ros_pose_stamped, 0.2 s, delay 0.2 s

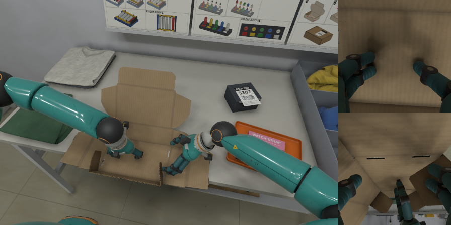R 453 -147 852, 0 64 -77, -100 -1 -1, 94, tips 0 -56 146, 12 55 147, -12 53 146. L 441 17 821, 21 4 -98, 1 -100 -4, 53, tips 0 35 145, 12 -36 147, -12 -34 147. Base. Camera 125 -212 1477, 64 14 -76, 20 -98 -1
right_pose: {position: {x: 0.4526, y: -0.1466, z: 0.8517}, orientation: {x: -0.671, y: 0.660, z: 0.236, w: 0.241}}
right_gripper: {position: 0.0936}
right_thumb: {thumb_x: 0.0000, thumb_y: -0.0565, thumb_z: 0.1455}
right_index: {index_x: 0.0115, index_y: 0.0550, index_z: 0.1469}
right_middle: {middle_x: -0.0115, middle_y: 0.0533, middle_z: 0.1463}
left_pose: {position: {x: 0.4406, y: 0.0174, z: 0.8212}, orientation: {x: -0.994, y: -0.003, z: -0.104, w: 0.020}}
left_gripper: {position: 0.0534}
left_thumb: {thumb_x: 0.0000, thumb_y: 0.0354, thumb_z: 0.1453}
left_index: {index_x: 0.0115, index_y: -0.0356, index_z: 0.1467}
left_middle: {middle_x: -0.0115, middle_y: -0.0344, middle_z: 0.1466}
base: {forward: 0.0000, left: 0.0000, turn_left: 0.000}

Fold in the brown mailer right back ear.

right_pose: {position: {x: 0.4762, y: -0.2283, z: 0.8516}, orientation: {x: -0.659, y: 0.652, z: 0.266, w: 0.264}}
right_gripper: {position: 0.0949}
right_thumb: {thumb_x: 0.0000, thumb_y: -0.0562, thumb_z: 0.1455}
right_index: {index_x: 0.0115, index_y: 0.0548, index_z: 0.1468}
right_middle: {middle_x: -0.0115, middle_y: 0.0548, middle_z: 0.1468}
left_pose: {position: {x: 0.4405, y: 0.0195, z: 0.8091}, orientation: {x: -0.994, y: -0.004, z: -0.102, w: 0.025}}
left_gripper: {position: 0.0669}
left_thumb: {thumb_x: 0.0000, thumb_y: 0.0454, thumb_z: 0.1464}
left_index: {index_x: 0.0115, index_y: -0.0355, index_z: 0.1467}
left_middle: {middle_x: -0.0115, middle_y: -0.0420, middle_z: 0.1479}
base: {forward: 0.0000, left: -0.0001, turn_left: 0.000}
